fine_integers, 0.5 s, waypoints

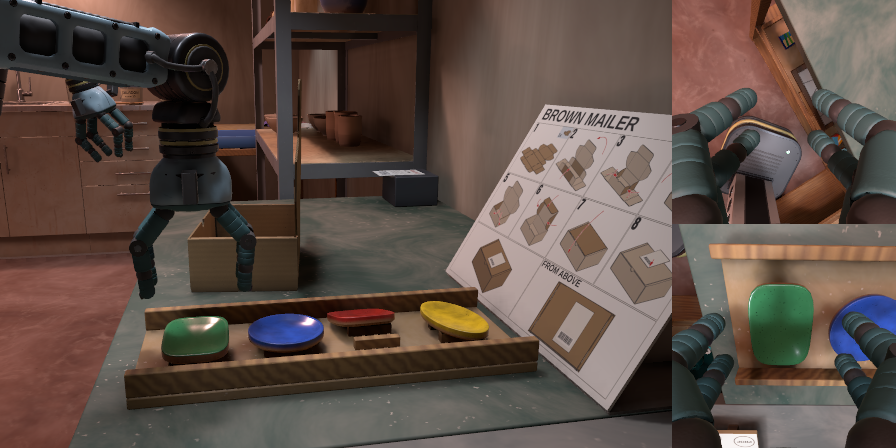R 214 -473 94, 0 0 -100, 83 -55 0, 85, tips 18 -51 131, 19 50 131, -19 50 131, -19 -50 131. L 455 218 155, 30 -9 -95, 41 -89 21, 39, tips 18 28 131, 19 -27 131, -19 -28 131, -19 28 131. Base. Camera -124 -1017 306, 69 68 -24, 70 -71 0
21357,-47306,9418,27676,14822,-25,8484,1832,-5073,13123,1857,5031,13105,-1857,5037,13104,-1857,-5040,13121,45478,21767,15490,28798,6709,4127,3917,1821,2799,13073,1857,-2737,13107,-1857,-2764,13080,-1857,2768,13073,0,0,0

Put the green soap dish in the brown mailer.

20252,-48486,5978,27674,14842,-24,6840,1832,-4264,13145,1857,3653,13126,-1857,3659,13124,-1857,-3710,13141,45449,21792,15504,28785,6709,4129,3950,1817,2805,13069,1857,-2831,13060,-1857,-2787,13032,-1857,2758,13079,-7,9,-1
